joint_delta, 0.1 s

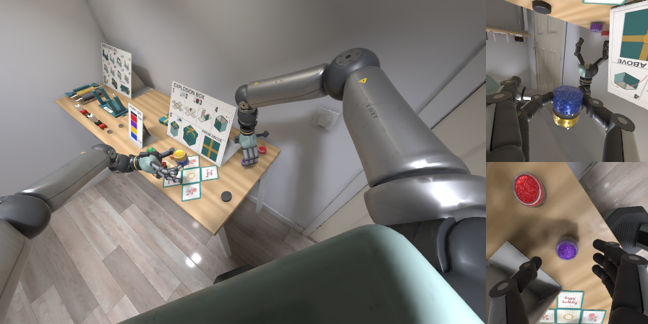R joints 103 24 -127 80 -61 17 -34, 612 -204 71, 0 -1 -100, -100 0 0, 82, tips 0 -50 145, 23 49 147, 0 49 146, -23 49 146. L joints 70 28 -91 45 -56 86 -75, 589 81 166, -27 -96 3, 96 -27 -2, 40, tips 0 31 144, 23 -78 145, 0 -27 146, -23 -78 145. Torso joints 784. Base. Camera 129 -24 655, 60 -20 -78, -32 -95 0

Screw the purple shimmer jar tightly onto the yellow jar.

R498500500500501499501499t500501500i500500500m500499500r500500500 L500500500500500500500485t500467486i500500500m500550472r500499500 B500500500
